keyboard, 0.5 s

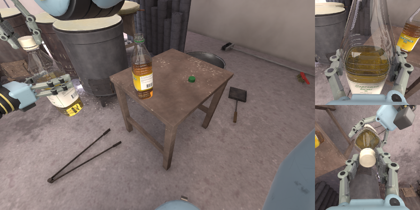R -348 144 380, 0 100 -1, -94 0 -34, 35. L -340 267 396, 38 14 92, 93 0 -38, 92. Camera 440, 0 71 70, 100 0 0

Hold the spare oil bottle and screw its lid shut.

R> x35 L> x17
